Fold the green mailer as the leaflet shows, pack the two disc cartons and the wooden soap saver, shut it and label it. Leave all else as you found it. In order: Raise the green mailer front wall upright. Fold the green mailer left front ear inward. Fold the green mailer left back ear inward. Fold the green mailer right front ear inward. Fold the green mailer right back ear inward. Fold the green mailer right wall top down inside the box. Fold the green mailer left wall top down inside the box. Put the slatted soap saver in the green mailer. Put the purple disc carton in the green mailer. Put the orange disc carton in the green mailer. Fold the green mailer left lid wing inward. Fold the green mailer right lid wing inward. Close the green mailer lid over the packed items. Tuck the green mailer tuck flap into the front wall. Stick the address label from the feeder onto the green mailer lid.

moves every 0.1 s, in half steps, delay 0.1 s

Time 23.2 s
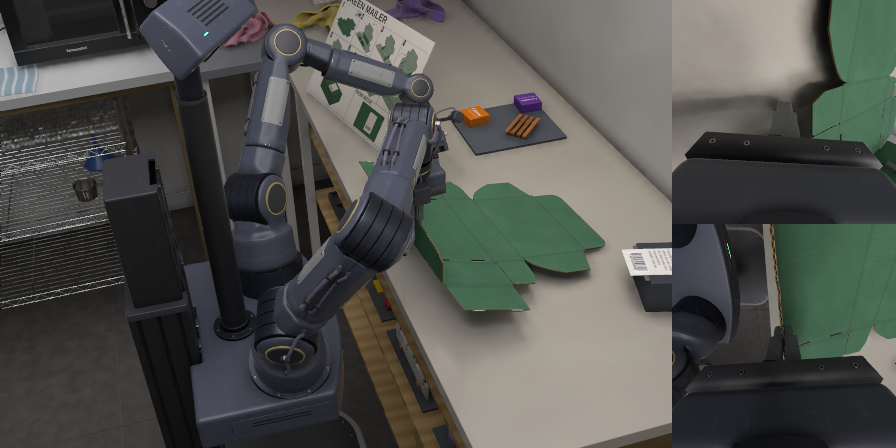C537 R522743556500600500594500533003e503684480 L543776632518582446527443423000e459697665

R499560498 L506498469
R499592498
R498600501e539524504
R497594499e542526507
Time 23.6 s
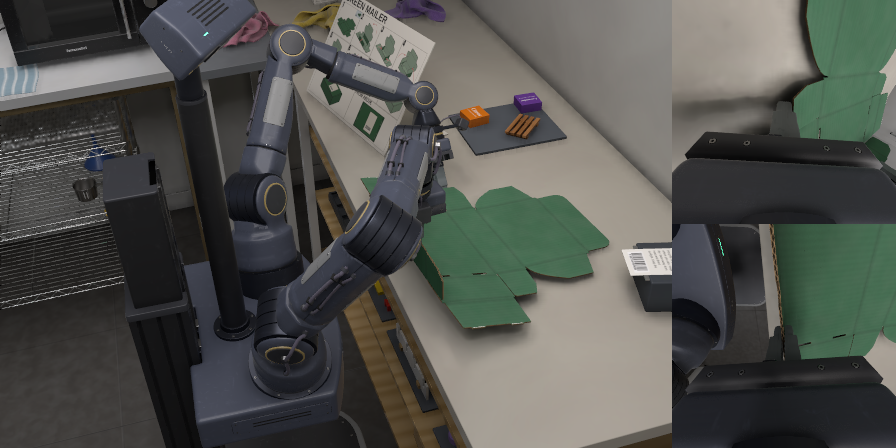C537 R522757556500600500594500533003e506685480 L545776627519582446527443423000e462697664

R497572499e534522509 L499498498
R496548497 L503486489
R496522497 L510462467
L518448445505502504500
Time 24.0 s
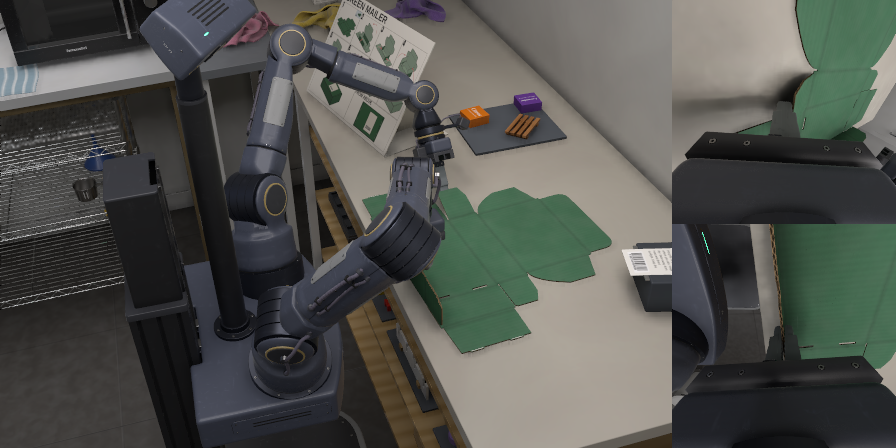C537 R522770556500600501595499532003e512689481 L545775625518582446527443423000e462697664

L524456435511504512500
L526474434519506519500
R499500498 L524492435524508523500
L519510442527508524500
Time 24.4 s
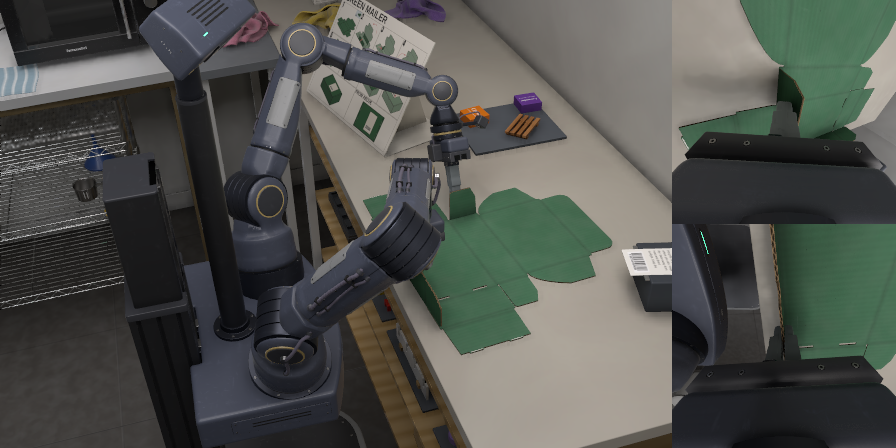C537 R522771556501600501595499532003e512689481 L550767612508588454529454416000e470693657

L516524450528506523500
L511534458529504521500
L508542468529502521500e569526456
L504522482525502516510e551518464
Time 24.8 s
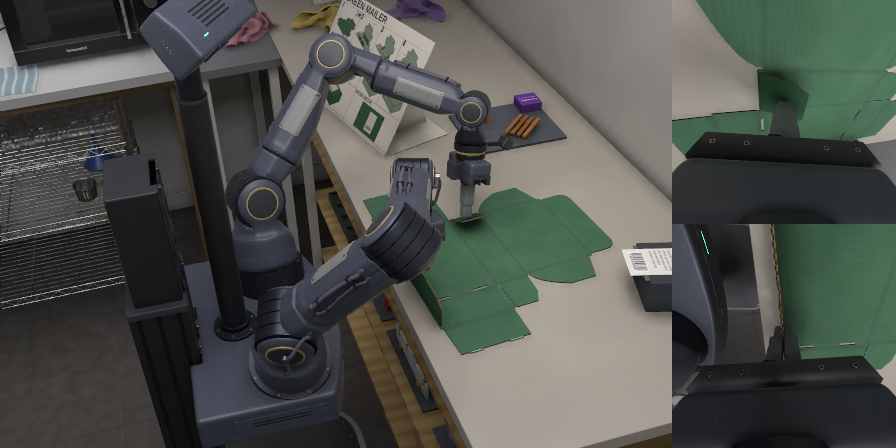C537 R522771556500600501595499532003e513690481 L554773602490596473532477408000e487696647

L503472501516500505508
L502430512512500496514
L501418518511500494500
L500434530513500495538
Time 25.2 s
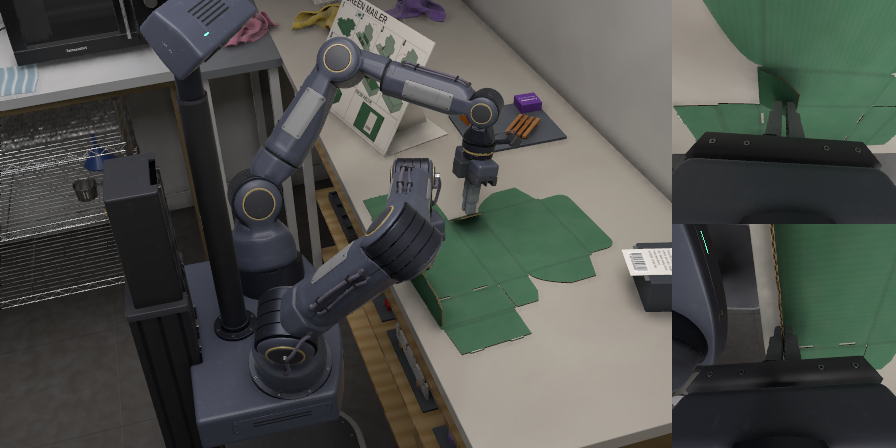C537 R522771556501600501595499533003e513689481 L555766603487598485532490406006e491695640

L501460552518500495500
L501488556516500496500
L501498536
L499500514504500500500
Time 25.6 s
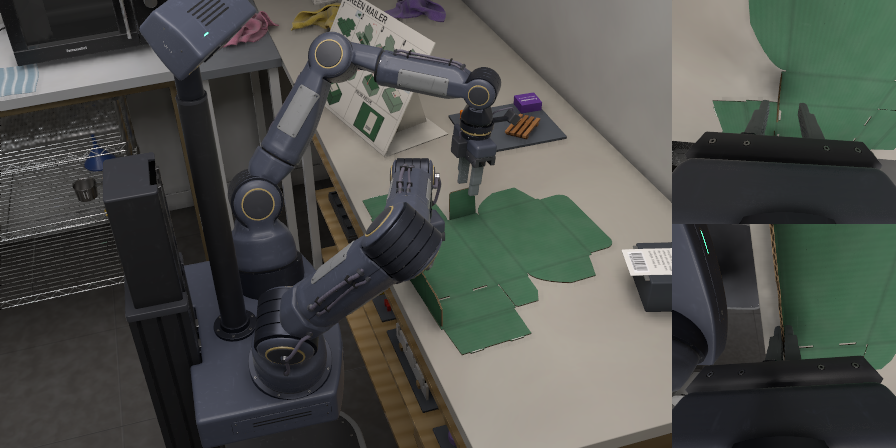C537 R522771556500600501595499533003e513689481 L555759612490599496532499405044e487691639

hold
hold
hold
hold
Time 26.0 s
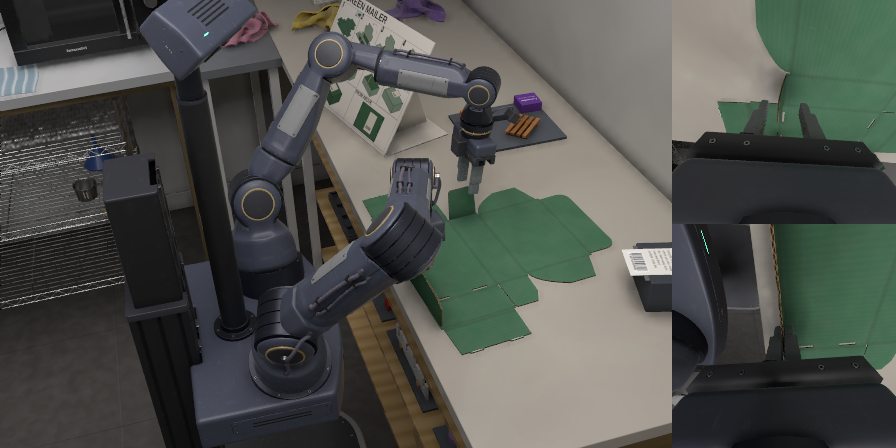C537 R522771556500600501595499533003e513689481 L555759613490599497532500405044e487691639

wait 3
L499514498495500512497
L500530496492500523500
L501542497490500528500
L499538498490500528500
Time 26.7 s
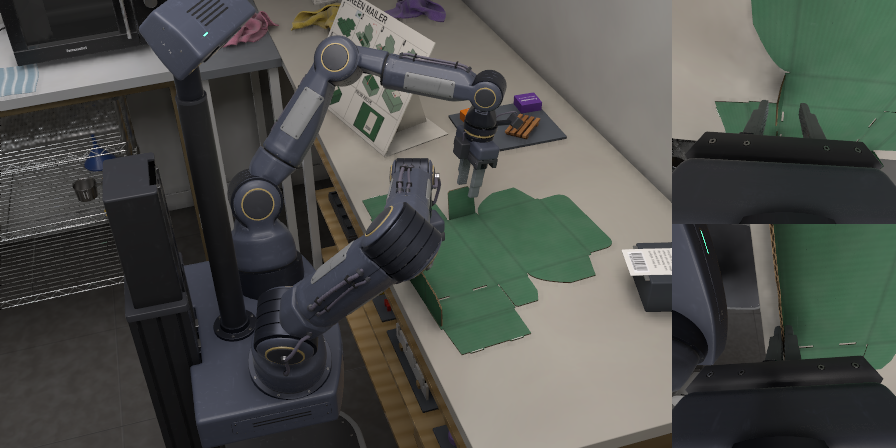C537 R522771556500600501595499533003e513689481 L555762613482598494532500405044e492695639

L499536498490500528500
L499534498492500527460
L499522498495500516500
hold
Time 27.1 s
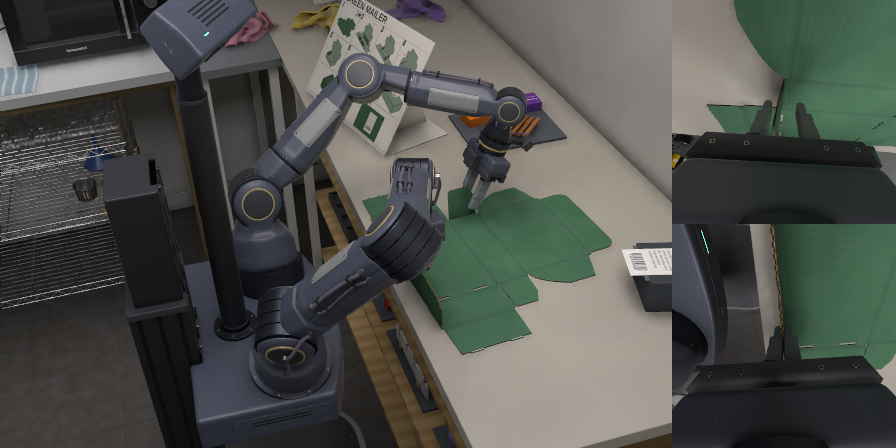C537 R522771556500600500594500533003e513689481 L556770612463592487532500405027e502705638

hold
hold
hold
L498496496501500497500
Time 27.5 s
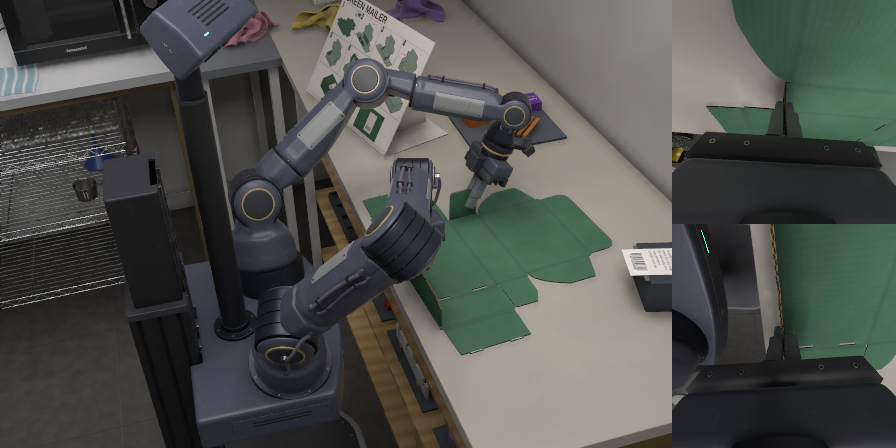C537 R522771556500600500595500532003e513689481 L556772613460591487532500405002e503707637

L493490495506500481500e469472514
L487484493511500462500
L482480492515500451500
L482482492514502454500
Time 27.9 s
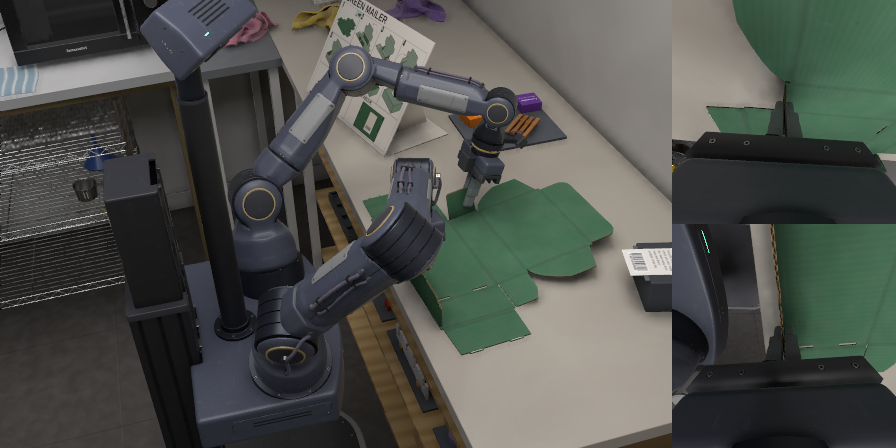C537 R522771556500600500595500533003e513689481 L554770612477597493533501405002e497700640

L481484490514502454500
L479484491515502451500
L476486490515500451500
L477488492516500453500
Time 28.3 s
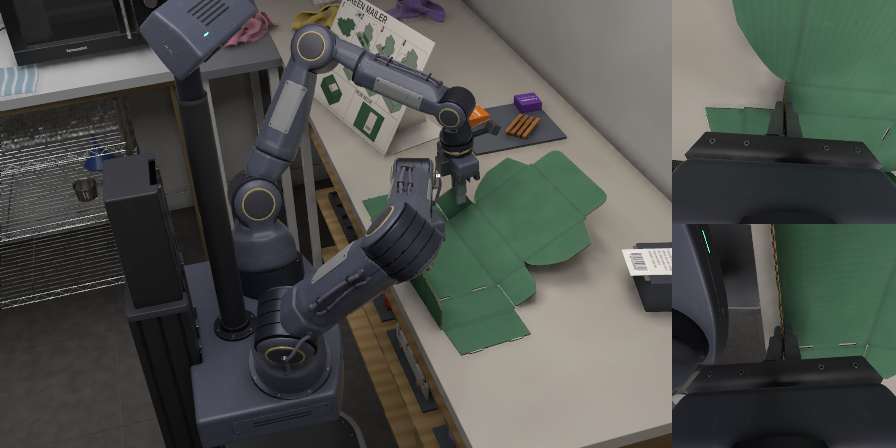C537 R522771556500600500594500533003e513690481 L551767611511599504533500405002e479686640

L479490491516502453500
L476492490516502450500
L475496491516502453500
L475498491516502453500
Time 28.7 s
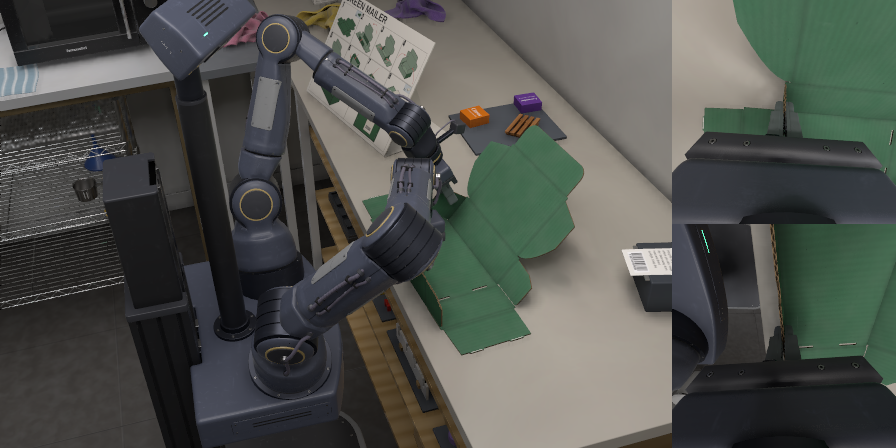C537 R522771556500600500594500533003e513690481 L546765610544588516533500406002e462678636

L475500491516502455500
L474504489516500453500
L476506490514502458500
L479510491512502464500e539508497
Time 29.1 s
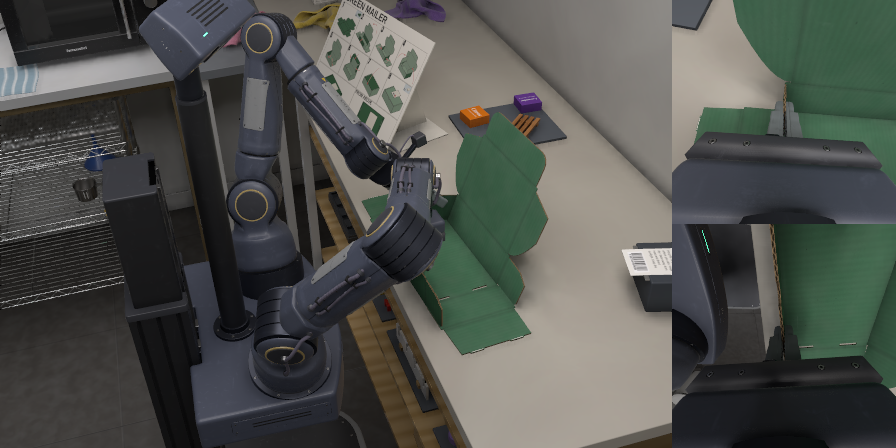C537 R522771556500600500594500533003e513690481 L541765608571566525533500406002e456675633

L482512492512502468500
L484512491510502472500
L489510492505502484500
L494508494502502495500
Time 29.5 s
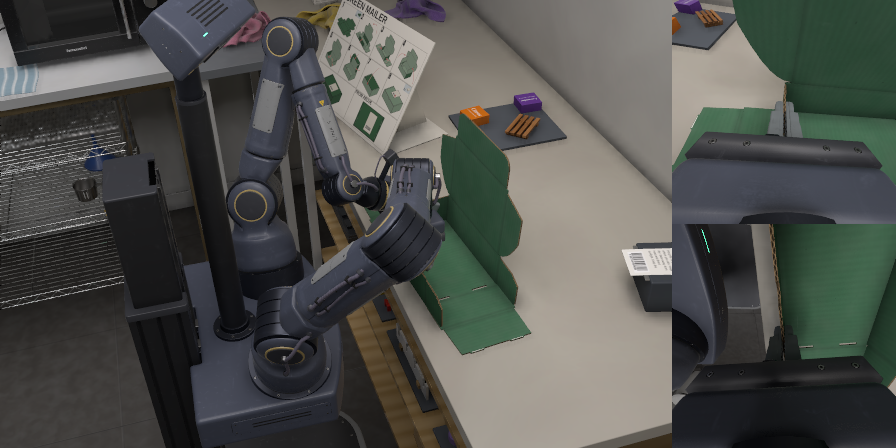C537 R522771556500600500594500533003e513690481 L538767607585544530533500406002e466677631

hold
hold
hold
R500500500500500500519
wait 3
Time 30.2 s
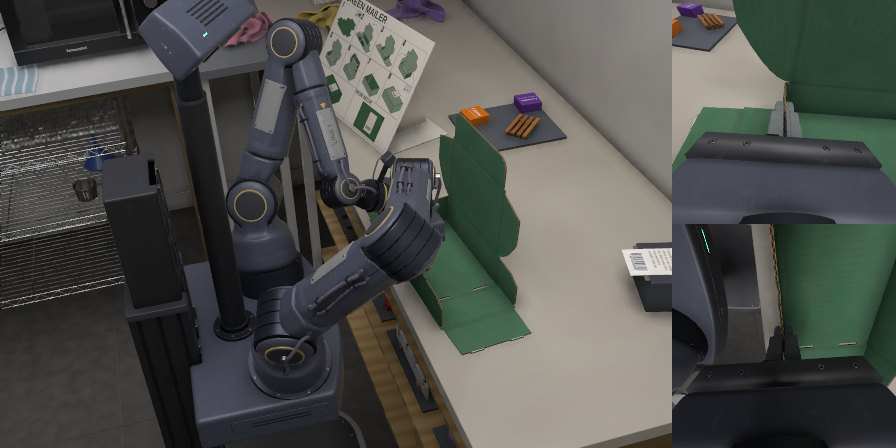C537 R522771556500600500594500533003e513690481 L538767607585544530533500406002e468677630

R498500501
hold
R499474498500502500500
R499432494500506500500
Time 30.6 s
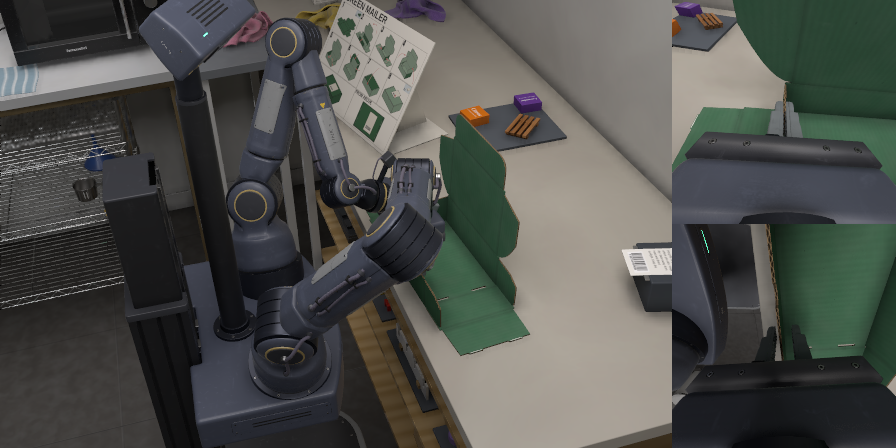C537 R522771556500600500594500533022e513690481 L538767607585544529532500405002e468677630

R497416486501518502497
R496438472503540505500
R498470462505556509500
R500488457504564512500e442482472
